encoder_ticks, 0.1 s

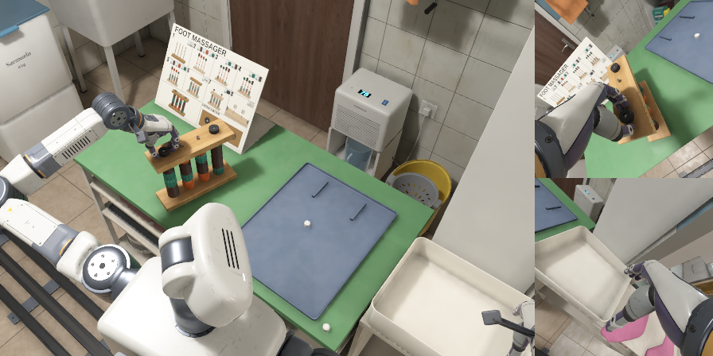R joints -32 69 75 117 86 -98 7, 354 -518 272, 0 0 -100, 100 0 0, 96, tips 15 -12 123, 21 106 124, 4 106 125, -13 107 122, -28 104 102. L joints 103 90 -89 111 94 -67 1, 476 423 215, -1 0 -100, -94 34 1, 34, tips 15 -22 125, 23 -71 126, 7 -71 125, -9 -40 65, -22 -39 59. Torso joints 671. Base. Camera -203 -269 1186, 57 31 -76, 48 -88 0
1685,2838,2902,3374,3023,938,2124,96,15,-12,123,21,106,124,4,106,125,-13,107,122,-28,104,102,3220,3075,1037,3307,3123,1287,2059,34,15,-22,125,23,-71,126,7,-71,125,-9,-40,65,-22,-39,59,671,0,0,2048

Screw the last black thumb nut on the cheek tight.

1684,2839,2901,3373,3023,939,2124,96,15,-12,123,21,106,124,4,106,125,-13,107,122,-28,104,102,3207,3062,1057,3400,2900,1211,2483,34,15,-23,125,23,-71,126,7,-71,125,-9,-40,65,-21,-39,59,671,0,0,2048
